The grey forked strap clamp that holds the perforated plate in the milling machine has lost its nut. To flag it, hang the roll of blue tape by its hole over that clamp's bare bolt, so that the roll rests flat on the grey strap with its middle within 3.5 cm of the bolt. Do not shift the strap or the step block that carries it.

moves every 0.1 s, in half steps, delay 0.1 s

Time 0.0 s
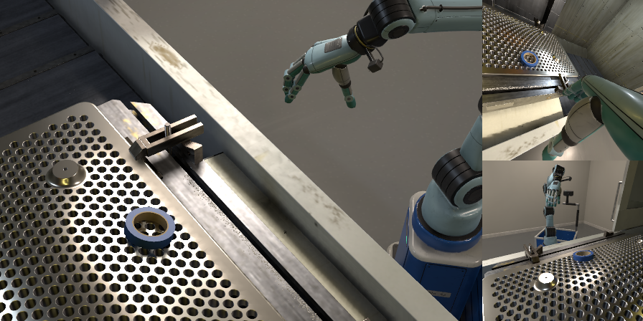C547 R544802572500600500401500515114t518487647i525624648m505625649r485625645l467623622e670780610

hold
Rt500498500i500503499m500501500
Rt500490496i500512494m500507496r500503498l500501499
Rt499481490i500519489m500514491r500512493l499507496
Rt500475483i500523483m500523484r500522485l498516488
Rt501479483i500519482m500522483r500523483l498521483
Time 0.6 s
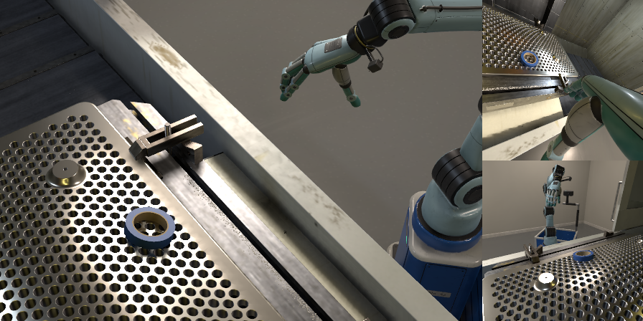C547 R544802572500600500401500515114t517469637i525642639m505639640r485637637l466629619e670780610

Rm500512489r500514488l498519482
Rt498495494i500506493m500507492r500507493
Rt499498497r500505495
Rt500500499i500499500m500501500r500502499
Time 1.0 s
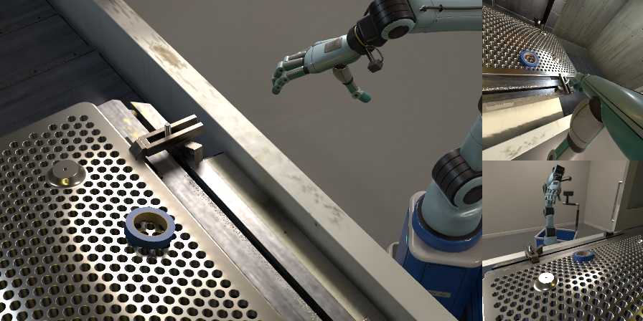C547 R544802572500600500401500515114t517457626i525654626m505653627r485652625l464646603e670780610

R489502494t501504503i500495505m500495506r500495505l502495506
R474506486499500501500t501507507i500492508m500491509r500490509l502492509
R449512474499498501500t500510510i500490510m500489510r500488510l502490510
R425518463497498503500t500511509i500489509m500489509r500489509l501495505
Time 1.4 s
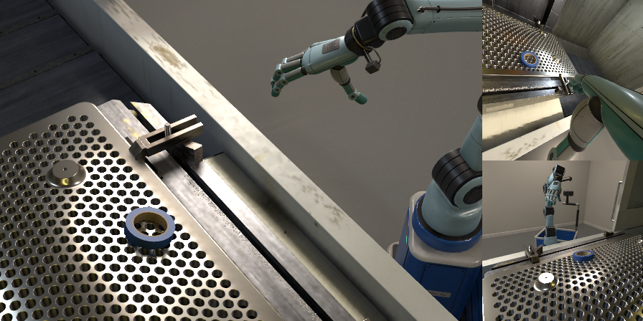C547 R542802571500600500401500515114t518461630i525648632m505647634r485647630l466640609e669780610

R404522453497496506500t500511507i500489508m500494504r500495504l500495504
R388528443494496508500t500509505i500494504m500494504r500495503
R379532437493494510500t500504503i500501500m500499500r500497502
R374536434491494511500t500499499i500498500m500497501
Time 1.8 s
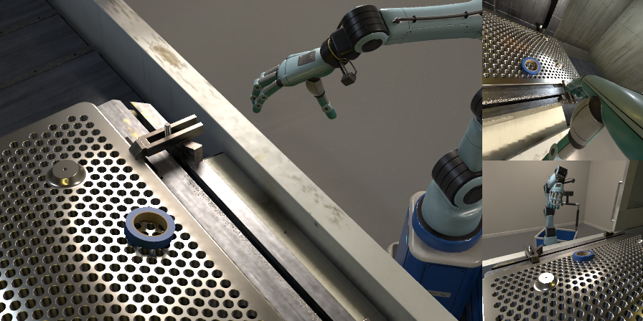C547 R527806564497600498401498512114t518475640i525637640m505638641r485638637l467631617e658778606

R371538434492492512500t500491495i500499501m500498501
R371540434492492512500t500496497i500497502
R371542434491492514500t500502501
R371544434491492514500i500499501
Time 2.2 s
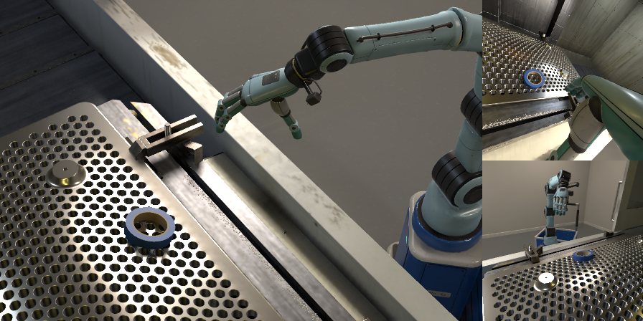C547 R506812553493600494401493508114t518470637i525636641m505636642r485636638l467630618e642778599

R372546436490492512500t500505503
R374550434490492512500t500508503i500495502m500497501
R375554436490494512500t500517506i500490504m500495502
R378560436491494514500t500500499i500501500m500501500
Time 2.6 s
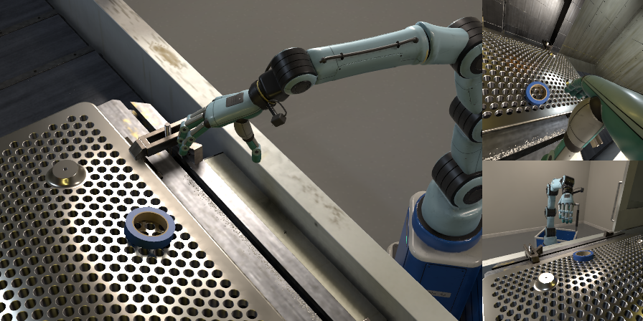C547 R486819543487599489401488504114t518479641i525632643m505634643r485636638l467630618e626781593

R379566437492494512500t500494498i500505498l499504497
R385570438492494512500
R395574442493496510500
R406576448494496508500
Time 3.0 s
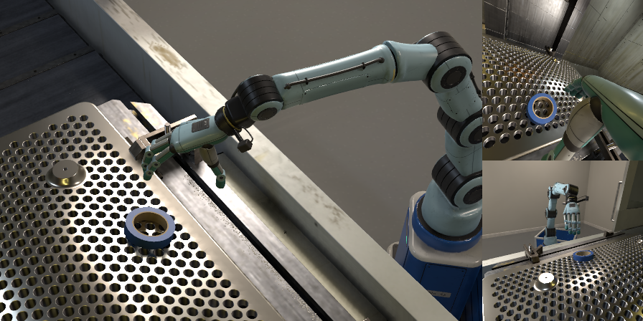C547 R465831532482597485402482501114t518476641i525635642m505636642r485636638l467632616e606788585

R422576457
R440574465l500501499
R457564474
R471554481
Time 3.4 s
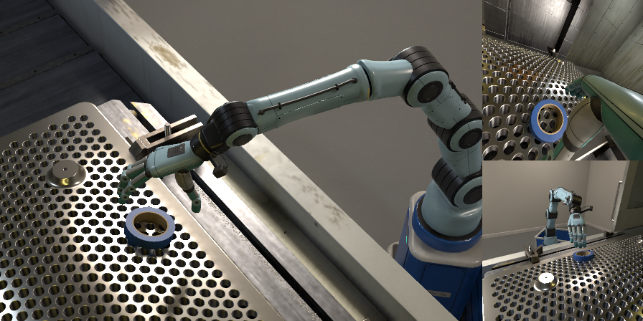C547 R454842525480597483402480501114t518476640i525635642m505636642r485636638l467631617e596794580

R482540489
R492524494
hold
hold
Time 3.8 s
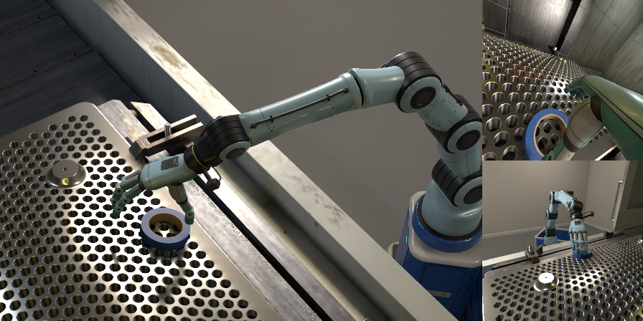C547 R452847524480596483402480501114t518476640i525635642m505636642r485636638l467631617e594795579

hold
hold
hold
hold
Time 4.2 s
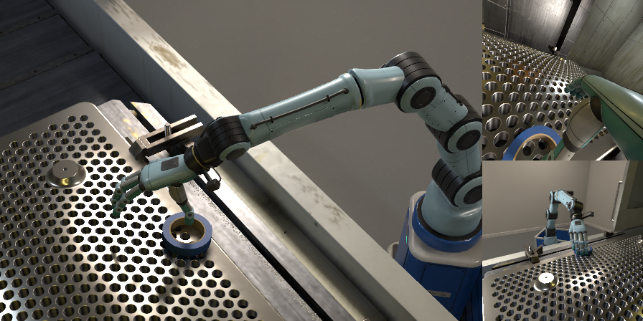C547 R452847524480596483402479501114t518476640i525635642m505636642r485636638l467631617e594795579

hold
R511502500
R524504499503500497500
R541506497506500495500
R553508495507498490500
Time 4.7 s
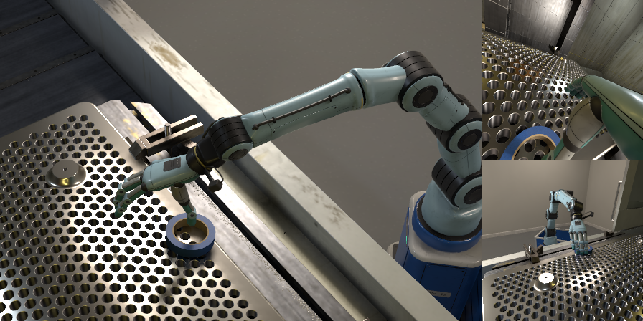C547 R454848524480597483402480501114t518476640i525635642m505636642r485636638l467631617e595795579

R557508496509498489500
R555510498509498489500
R547510498507500490500
R538506497
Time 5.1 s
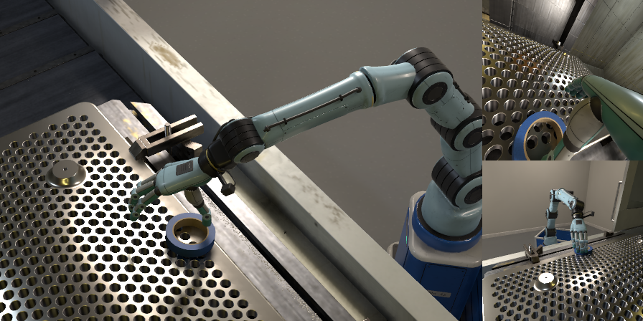C547 R464850523486598488401486499114t518476640i525635642m505636642r485636638l467631617e601792580

R526506498504500496500
hold
R506500500
hold
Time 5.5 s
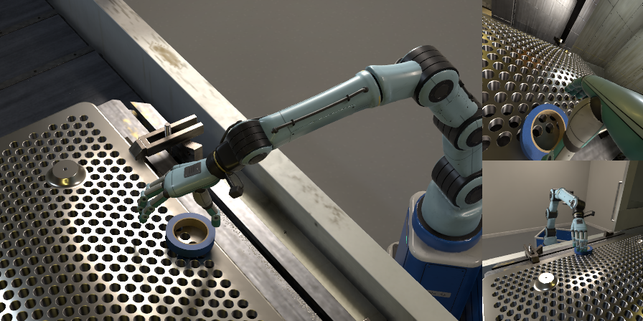C547 R467850523487599490401487499114t518476640i525635642m505636642r485636638l467631617e603791580

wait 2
R513500496501500499500
R526500490503500497500
R536502486504498496500
R537504484504498496500
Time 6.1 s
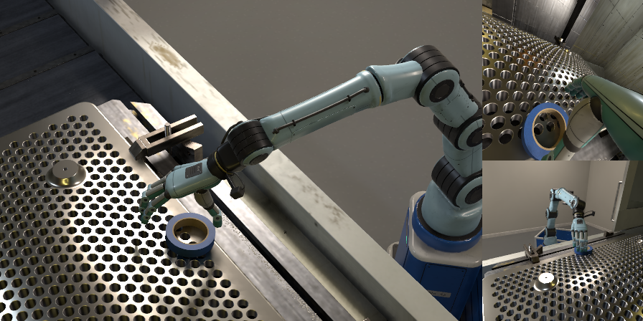C547 R468850523488599490401488499114t518476640i525635642m505636642r485636638l467631617e603791580

R526504490
hold
hold
R503500500
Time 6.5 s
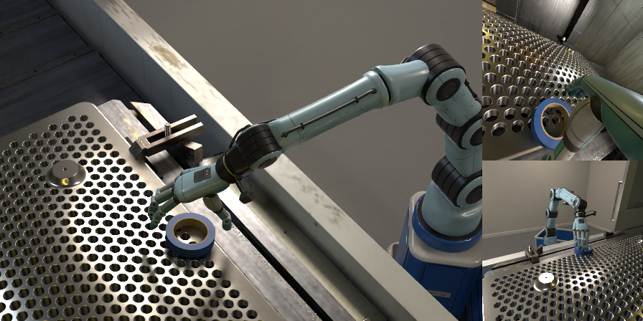C547 R473851521490599492401489498114t518476640i525635642m505636642r485636638l467631617e606790580

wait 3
R500502500
R500504500
R499508499
R499512499
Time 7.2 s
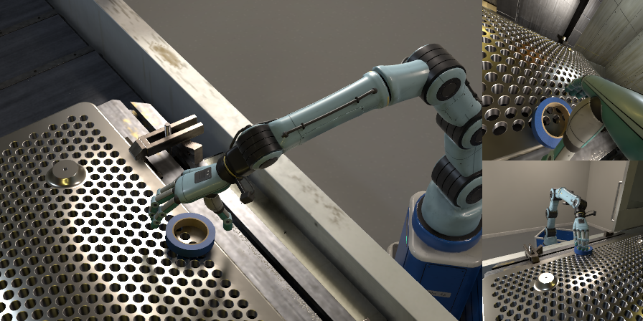C547 R473851521490599492401490498114t518476640i525635642m505636642r485636638l467631617e606790580

R499514499t500502501i500498501m500498501r500498501l499501499
R500514500t500503501m500499500
R500514500t500507503i500496502m500498501r500497502l499500500
R499512499t500502502i500498502m500498502
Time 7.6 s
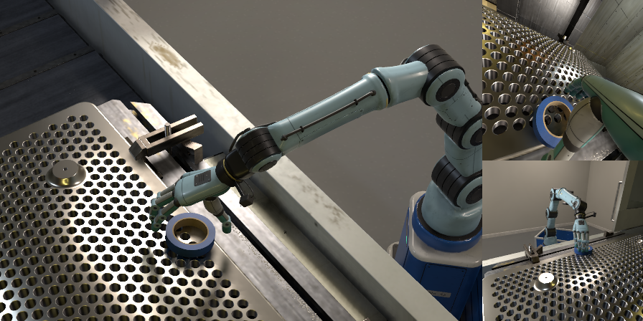C547 R473854521490599492401490498114t518479642i525633643m505634643r485634639l467628619e606790580

R499514499t500501500i500499500m500500501r500496503l499499500
R499514499t500507502i500496501m500498501r500497502
R499514499t500501501i500497502m500497502l500499501
R499514499t500501502m500495503r500497502
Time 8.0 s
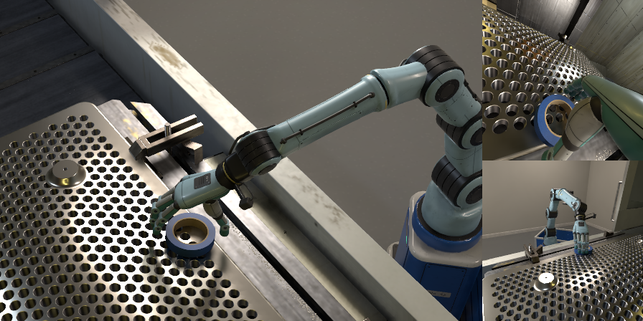C547 R473856521490599492401490498114t518484644i525630644m505633644r485631642l467624621e605790579

R499512499t500500501i500498502m500495503
R500510500t500503501m500499501r500498501
Rt500510503i500494502m500497501
Rt501500500i500499500m500499500
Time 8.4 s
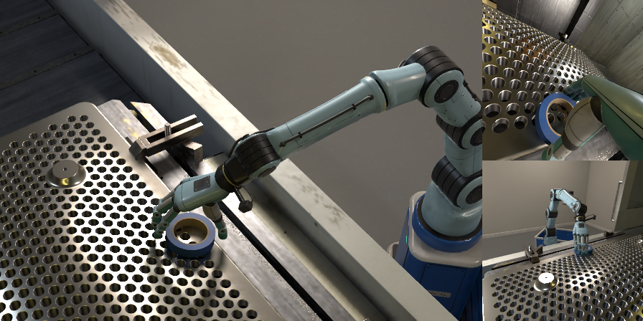C547 R473858520490599492401490498114t518485645i525628647m505628647r485628644l467626621e605791579

Rt500503501i500497501m500498501
Rt500496499i500502500m500500501
Rt500501500i501500500m500499500
Rt500499501i500499501m500497501r500496501l500496503
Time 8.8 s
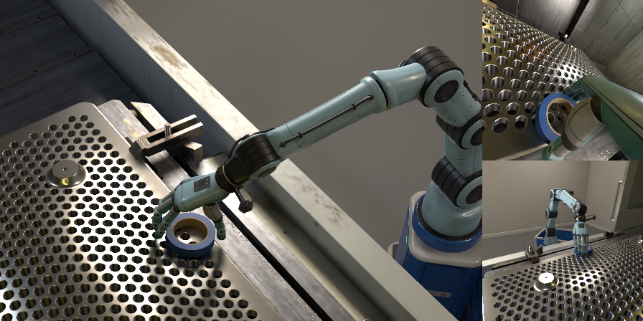C547 R473858520490599492401490498114t518487646i525626647m505627648r485628643l467626621e605791579

Rt500504502i500495502m500494501r500493501l500493504
Rt500507502i500492502m500491501r500490501l500491505
Rt500510501i500490501m500490500r500489500l500496502
Ri500496500m500495500r500494500l500496502
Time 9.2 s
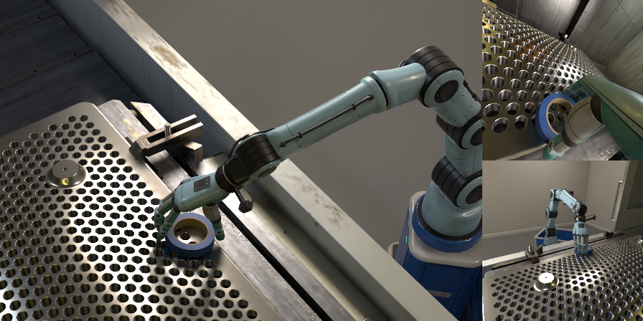C547 R473858520490599492401490498109t518492648i525619650m505619649r485619645l467617626e605791579

Rt500504501i500501500m500499500l500499501
Rt500512503i500498502m500498501
Rt500519503i500492502m500495500
Rt500521503i499489502m500493500
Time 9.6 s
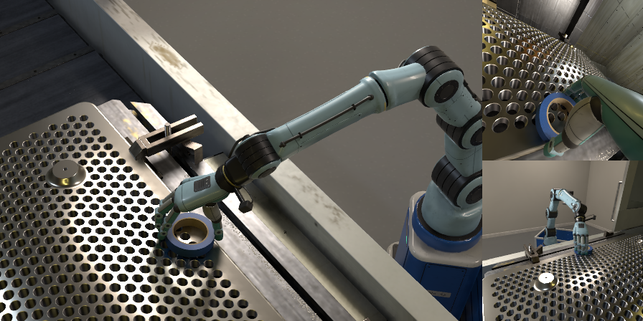C547 R473858520490599492401490498105t518496649i525619650m505619649r485615644l467613627e605791579

Ri499488502
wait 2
R500486503
R498472510
R496452525
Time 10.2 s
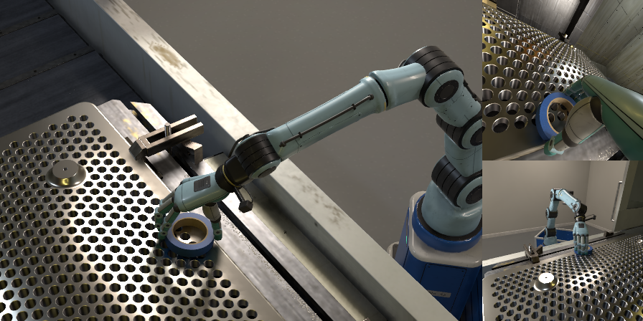C547 R473857521490599492401490498105t518496649i525618650m504619649r485615644l467613627e605791579

R493442545501500499500
R487438572503502497500
R481440594503500494500
R476448612505500493500
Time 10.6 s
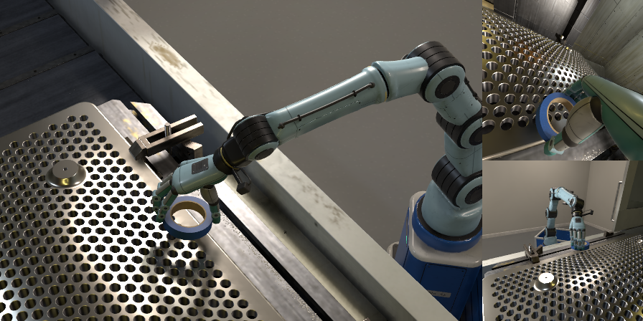C547 R471848530491599493400491498105t518496649i525618650m504619649r485615644l467613627e606789583

R473454624505500493500
R470460629505500493500
R470468632506500492500
R468474633507500493500
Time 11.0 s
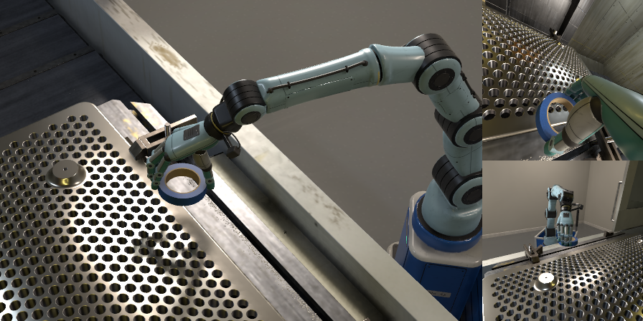C547 R467841550495600495400495497105t518496649i525618650m504619649r485615644l467613627e604789589

R468478633507500493500
R469486635507500493500
R468490636506500495500
R470494632
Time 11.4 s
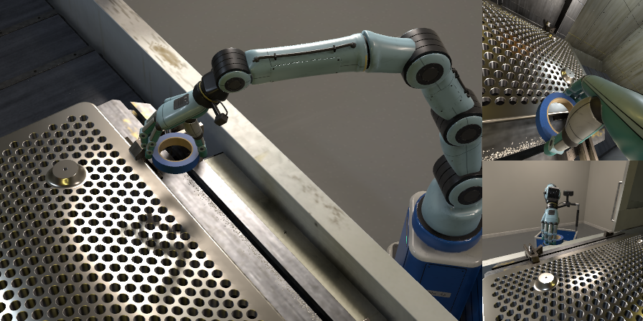C547 R462839568499600498400499497105t518496649i525618650m504619649r485615644l467613627e601789593

R470498626
R473508615501500499500
R476516604
R481528580
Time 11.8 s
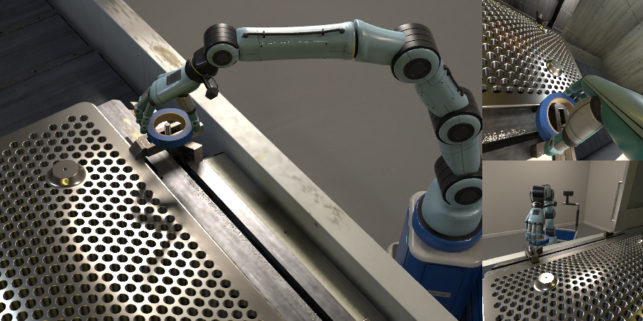C547 R458839588500600499400500497105t518496649i525618650m504619649r485615644l467613627e597791599

R488540558t500518502i500489502m501492501
R493544534
R497540517
hold
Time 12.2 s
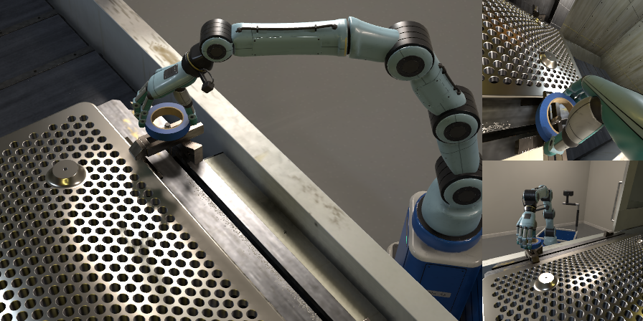C547 R456845597500600500400500497105t518496649i525618650m505619649r485615644l467613627e595792602

hold
R500504500
hold
hold
R500502500
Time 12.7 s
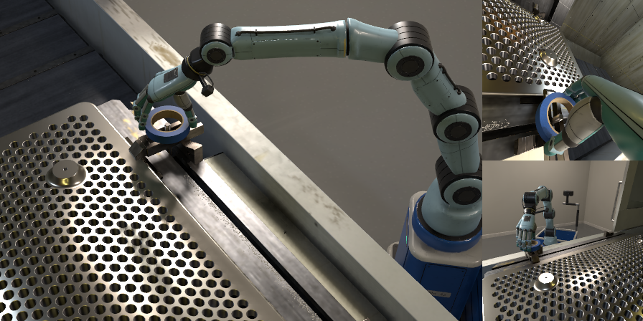C547 R455847597500600500400500497105t518496649i525618650m505619649r485615644l467613627e595792602

R500506500
R500510500
R500512500
R500510500
R500510500
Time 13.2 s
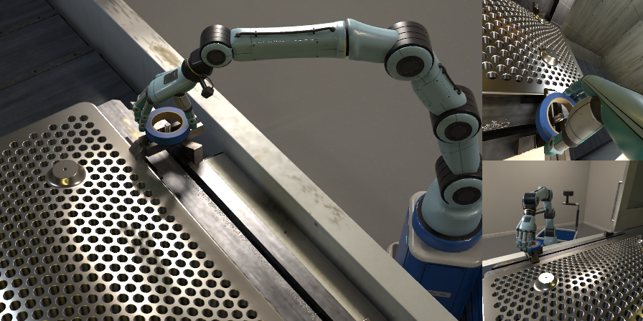C547 R455849597500600500400500497105t518496649i525618650m505619649r485615644l467613627e595792602

R501510501
R501512501
R501512501
R500514500
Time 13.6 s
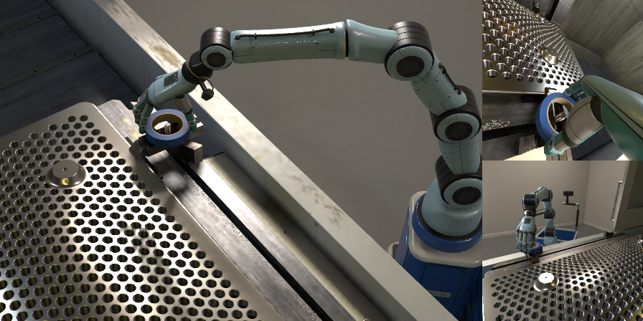C547 R455851598500600500400500497105t518496649i525618650m505619649r485615644l467613627e595792602

R501512499
R501512499
R501514499
R500500500
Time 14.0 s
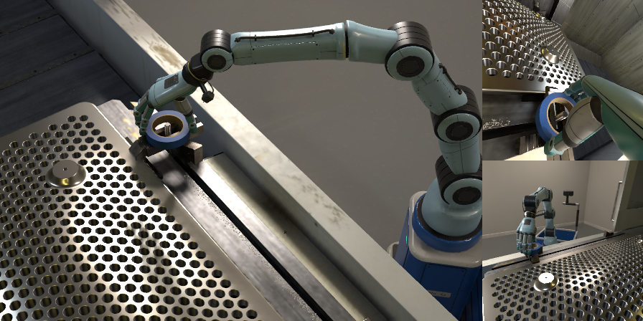C547 R456852598500600500400500497105t518496649i525618650m505619649r485615644l467613627e595792602

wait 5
Rt501512502i499492502m500494501
Rt500503500i500498500m500498500l500501500
Rt500499500i500501500m500501500
Rr500501500
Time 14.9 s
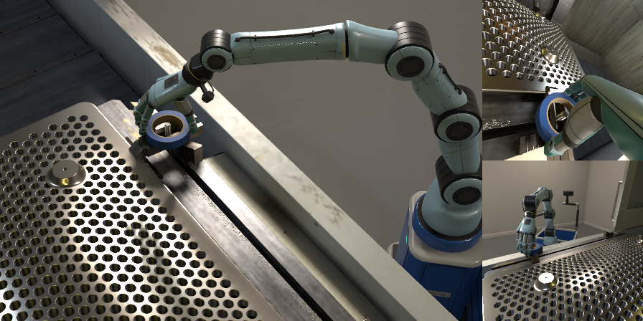C547 R455852598500600500400500497107t518494648i525619649m505620649r485615644l467614627e595792602

Ri500501500m500501500r500502500l500501500
Rt500500501m500501500r500502500l500501499
Rt500498500i500502500m500503500r500504500l500503499
Rt500493498i500506498m500506499r500508500l500507497
Rt500492498i500507498r500510499
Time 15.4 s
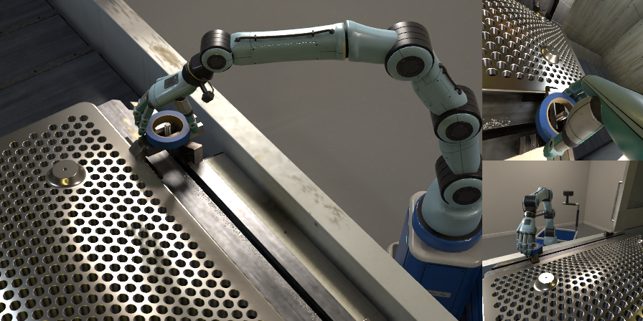C547 R456852598500600500400500497113t517491648i525622649m505622649r485618645l468614627e595792602

Ri500504499l499508496
R500496500i500501499m500502499r500504499l500506497
R500484500t500494497i500503498m500505497r500505497l500506496
R503466500t500493496i500507495m500506496r500506496l500505497
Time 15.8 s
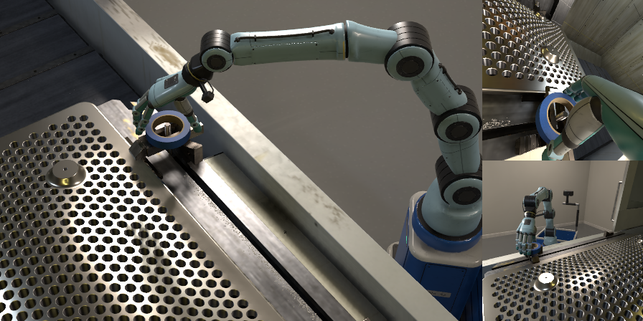C547 R455852598500600500400500497114t517484646i525626648m505627648r485627644l467623622e595792602

R506444500i500508496r500505497l500505497
R508426500t500499499i500505497
R517412501i500502499m500501500l499504497
R525406501
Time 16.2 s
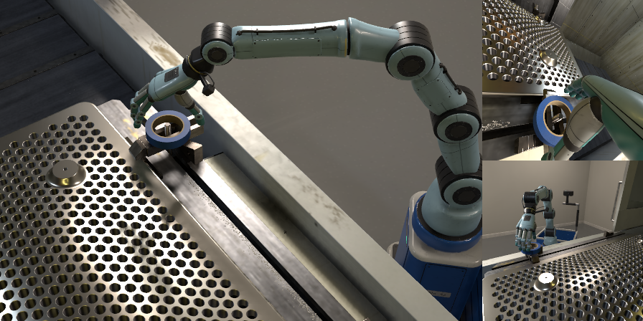C547 R456845598500600500400500497114t517478642i525632644m505632644r485633640l467628619e595792602

R534410501
R540416501l499503498
R540434501
R537448501l500503498
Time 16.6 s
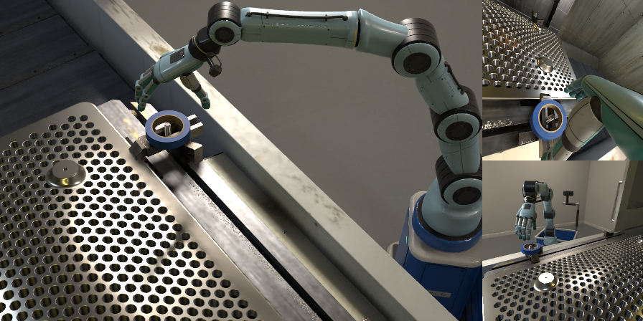C547 R461830598500600500400500497114t518479643i525633644m505633645r485633640l467629618e600789602

R525468501l500501499
R514486501
hold
hold
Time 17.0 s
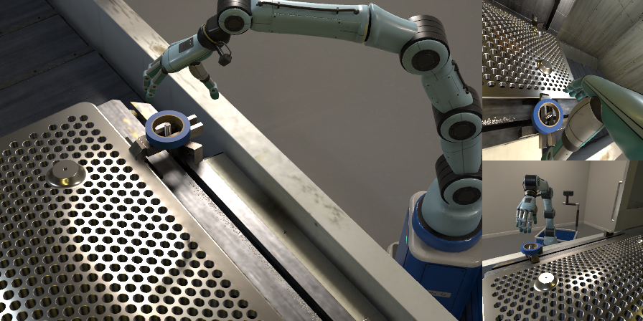C547 R465825598500600500400500497114t518479643i525633644m505633645r485633640l466631617e603787602

hold
hold
hold
hold
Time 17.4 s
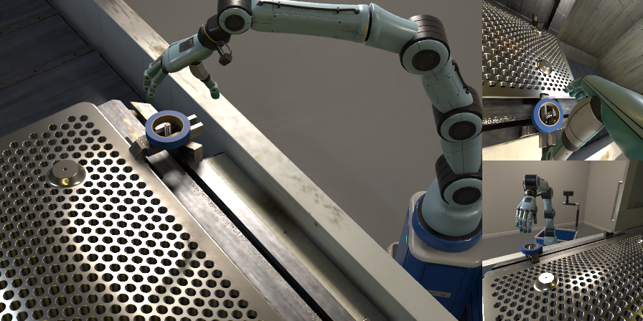C547 R465824598500600500400500497114t518479643i525633644m505633645r485633640l466631617e603787602

hold
hold
hold
